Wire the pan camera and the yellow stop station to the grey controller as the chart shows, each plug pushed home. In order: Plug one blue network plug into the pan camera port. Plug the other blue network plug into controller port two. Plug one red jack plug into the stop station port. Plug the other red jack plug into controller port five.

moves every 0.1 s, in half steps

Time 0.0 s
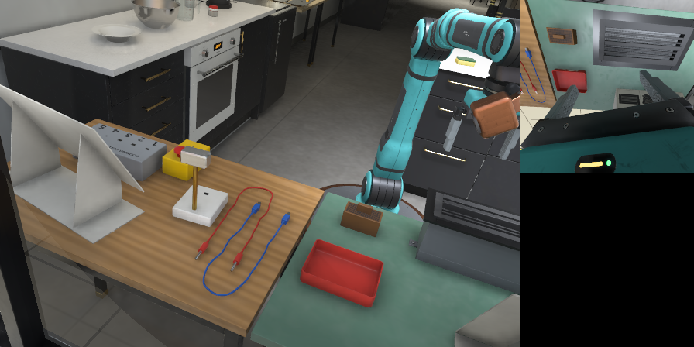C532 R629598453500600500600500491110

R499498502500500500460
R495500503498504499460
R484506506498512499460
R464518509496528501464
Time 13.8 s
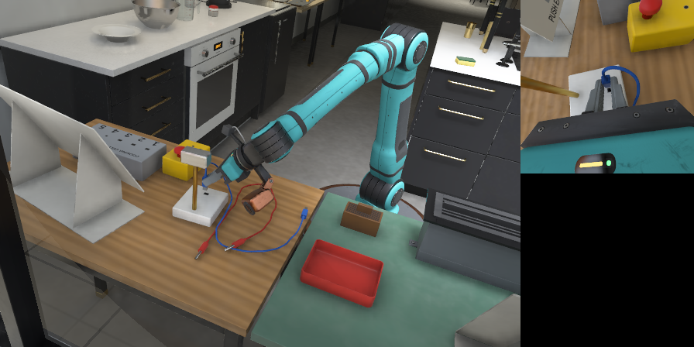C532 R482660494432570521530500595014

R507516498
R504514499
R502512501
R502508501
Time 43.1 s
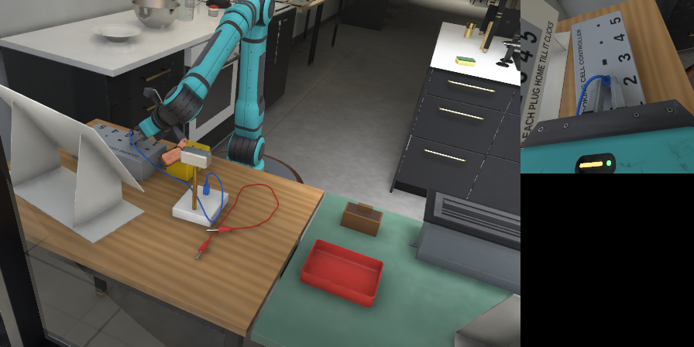C532 R422656535433569527538500592014

R499520502
R499520502
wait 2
R499516502
R499510502
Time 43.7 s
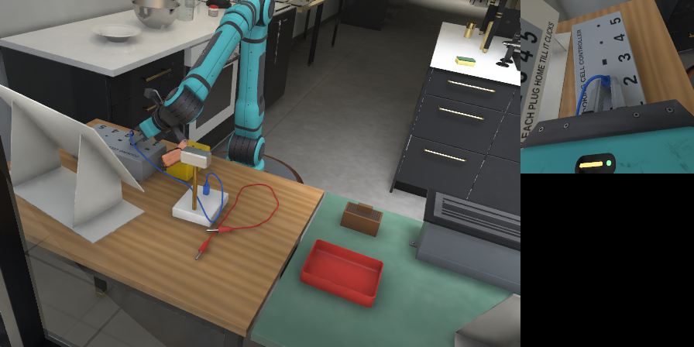C532 R422656535432568528538501592014

R499504502
R499498502
R499496502
hold
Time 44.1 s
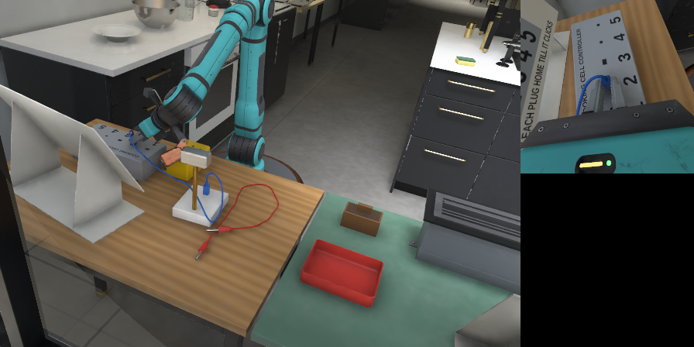C532 R422656535433569528538500592014

hold
R499496502500500500520
hold
hold
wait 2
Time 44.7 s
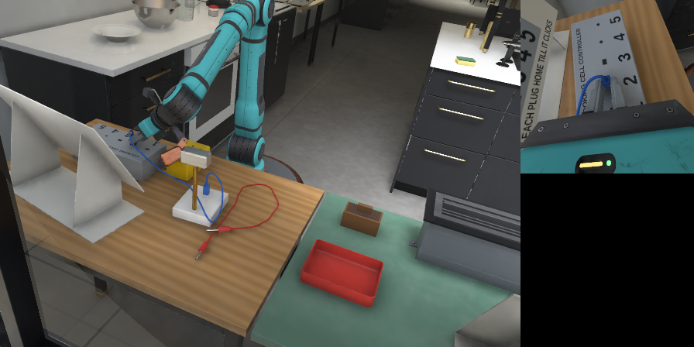C532 R422656535434570528538500592015

hold
hold
hold
R502498501
R506492500
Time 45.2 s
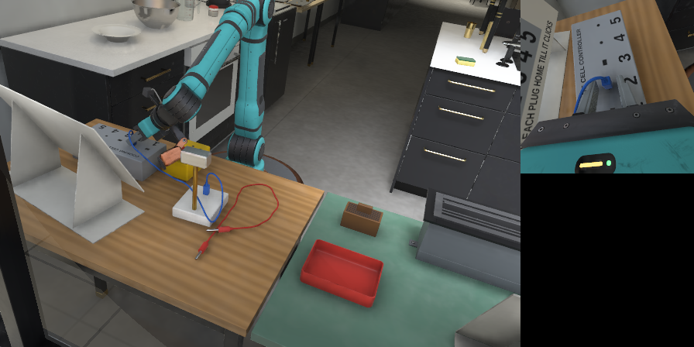C532 R421655535433569528538500592034

R511484497
R520466495498502499500
R527448493497504497500
R533424494494510490500
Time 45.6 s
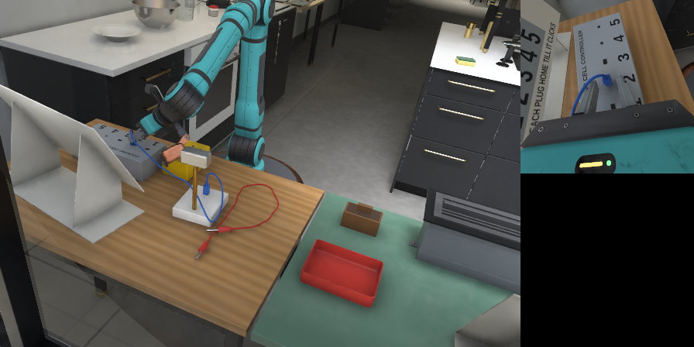C532 R424651534434570528539500592034

R536406497493516481500
R543390495488528474500
R553384489482538468500
R571390475478550467500
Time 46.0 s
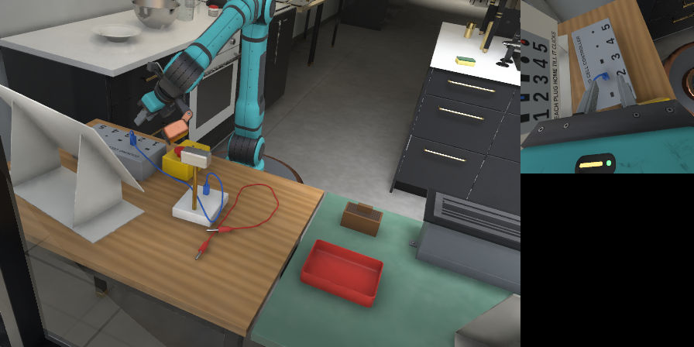C532 R431635533447579531551500586034

R585402460474558466500
R601418446473564468500
R609432434470568471500
R615448425469572475500
